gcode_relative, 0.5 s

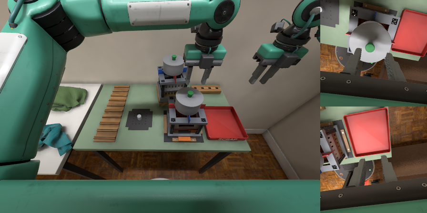R 482 -365 305, 0 0 -100, 0 -100 0, 30. L 479 -132 306, 1 1 -100, 1 -100 -1, 48. Base. Head 0 50. Camera 132 -2 575, 64 0 -77, 0 -100 0

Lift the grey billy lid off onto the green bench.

T2 G91 G1 X-5.3 Y6.9 Z-28.8 A0.1 B0.1 C-1.0 S48.2
